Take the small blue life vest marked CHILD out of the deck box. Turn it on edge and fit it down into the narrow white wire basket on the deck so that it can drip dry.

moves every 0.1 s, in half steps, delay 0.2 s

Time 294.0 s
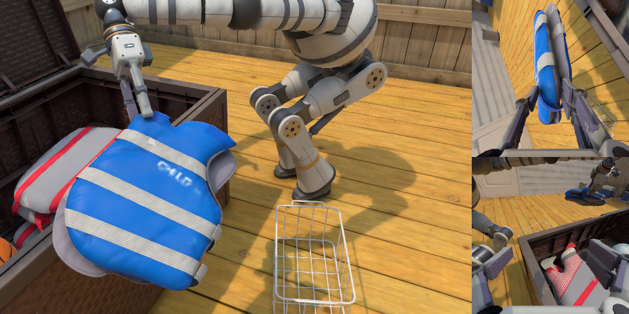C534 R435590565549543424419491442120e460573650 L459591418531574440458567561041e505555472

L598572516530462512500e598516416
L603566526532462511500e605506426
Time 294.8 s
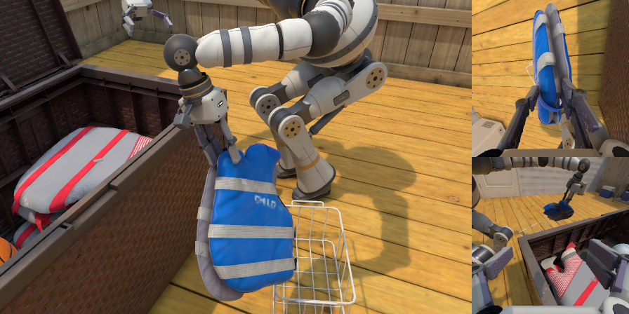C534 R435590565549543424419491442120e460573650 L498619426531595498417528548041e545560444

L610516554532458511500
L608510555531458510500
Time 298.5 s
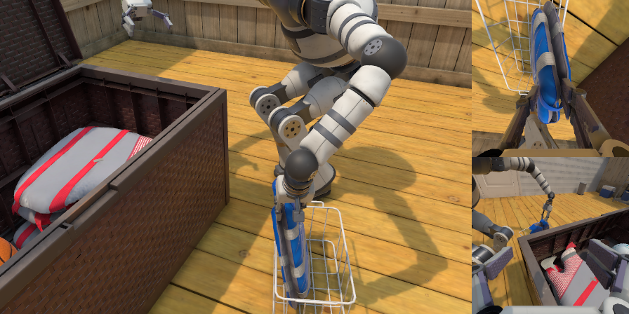C534 R435590565549543425419491442120e460573650 L535673442498591542400500496039e577573443

L501514502
L503514501
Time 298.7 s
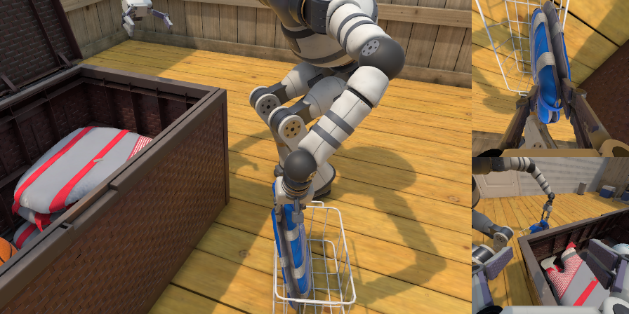C534 R435590565549543424419491442120e460573650 L535674442499591542400501496039e575573442

L503498501501500502500
L503492501501500502490
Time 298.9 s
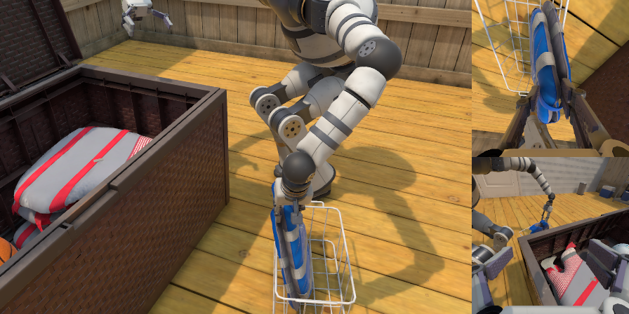C534 R435590565549543424419491442120e460573650 L534674441500591542400501497039e574573442

L498494501499500503490
L498498501499500503490
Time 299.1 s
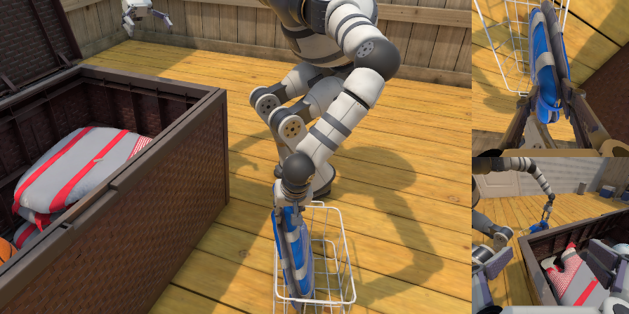C534 R435591565549543425419491442120e460573650 L535675441500591542400502497039e574573442

L499498498501500502490
L500498500
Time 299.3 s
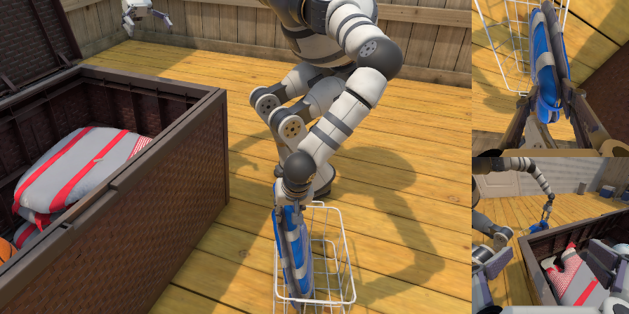C534 R435590565549543425419491442120e460573650 L535674442500591542400501497039e575573442

L503502501500498500524
hold
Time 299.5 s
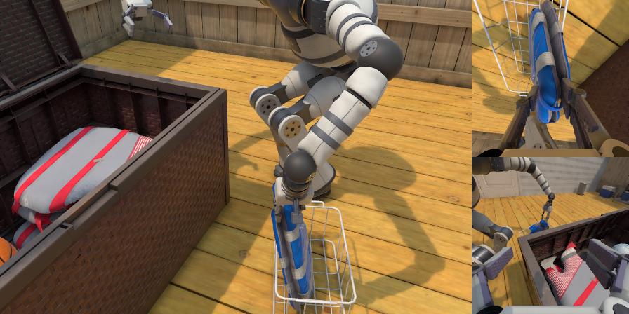C534 R435590565549543424419491442120e460573650 L534674442499591542400500497039e575573442

hold
hold
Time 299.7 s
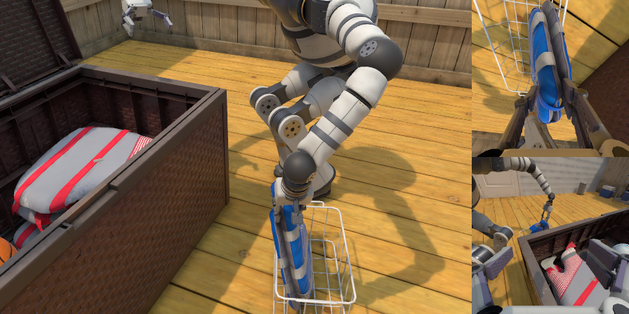C534 R435590565549543424419491442120e460573650 L534674442499591542400501497051e575573442

L500492500
L498476496
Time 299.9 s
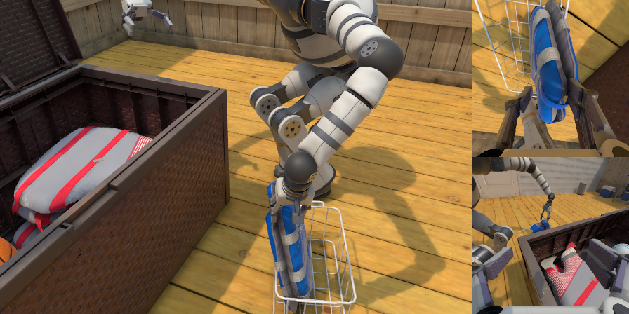C534 R435590565549543425419491442120e460573650 L535674442499591541400501496064e575573442

L494456492500502500540
L488434488500500500540
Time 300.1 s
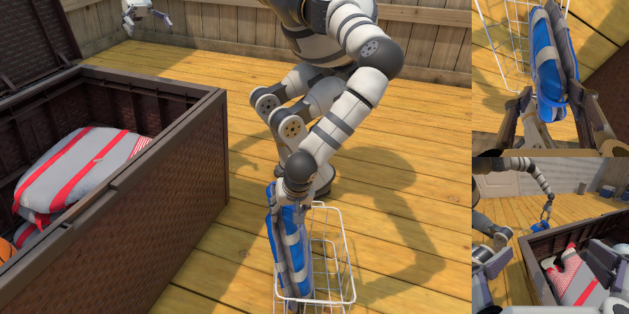C534 R435590565549543425419491442120e460573650 L535674442499591541400501496063e576573442

L482420486500500500540
L480414485500500500540
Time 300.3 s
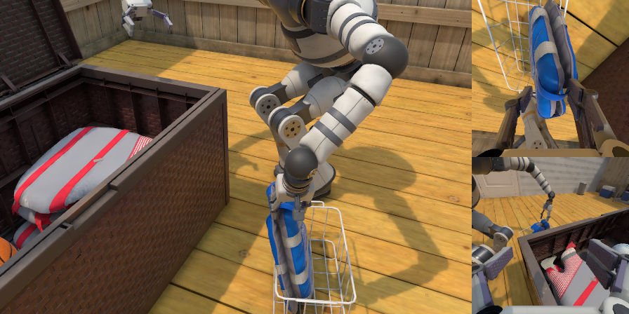C534 R435590565549543424419491442120e460573650 L534670441499591541400500496063e578572443

L482424486500500500540
L486442489502500499530
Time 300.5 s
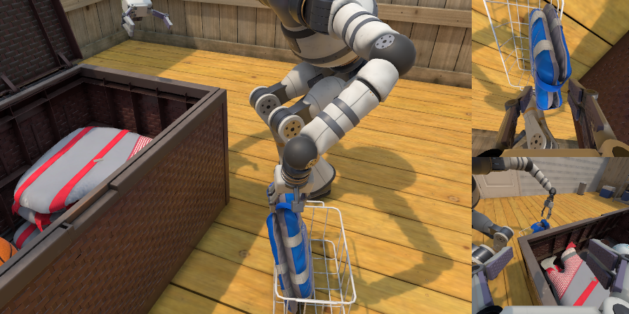C534 R435590565549543424419491442120e460573650 L533662439498591541400500496064e582571444

L490462494
L494482496
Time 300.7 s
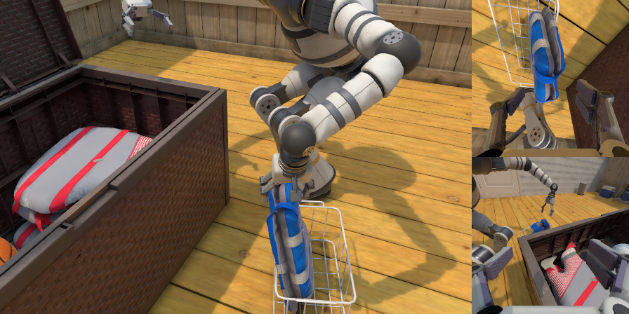C534 R435590565549543425419491442120e460573650 L531654438498591541400500496102e584570444

L497494499
hold
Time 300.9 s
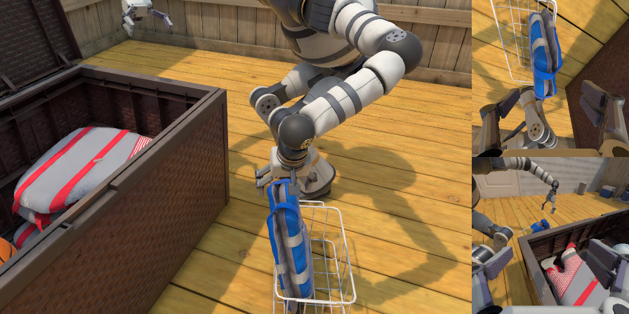C534 R435590565549543425419491442120e460573650 L530650437498591541400500496104e585570444

hold
hold
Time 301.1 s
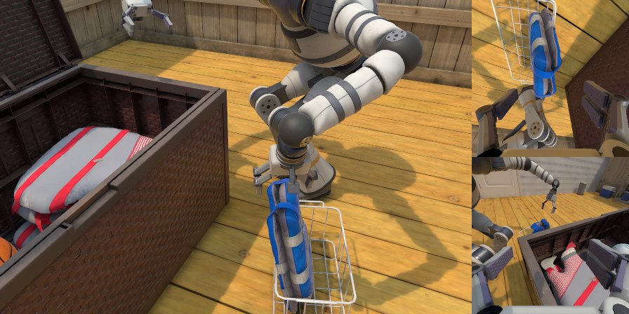C534 R435590565549543425419491442120e460573650 L530649437498591541400500496108e584570444

hold
hold
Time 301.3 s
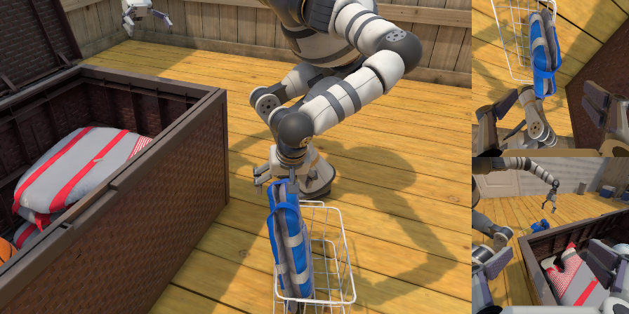C534 R435590565549543425419491442120e460573650 L530649437499591542400500496108e584570444

hold
hold
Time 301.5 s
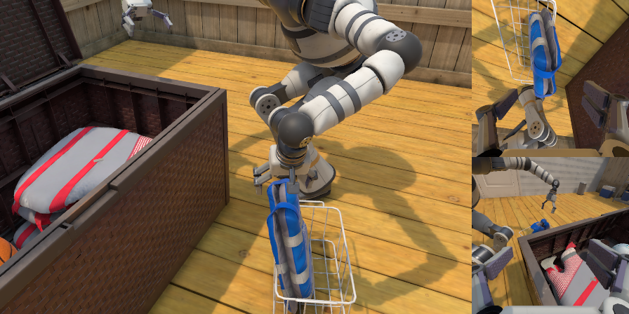C534 R435590565549543425419491442120e460573650 L530649437499591542400500496108e584570444

hold
hold
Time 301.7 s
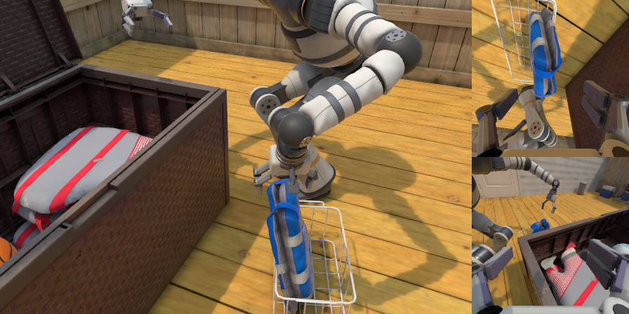C534 R435590565549543424419491442120e460573650 L530649437499591542400500496108e584570444

done
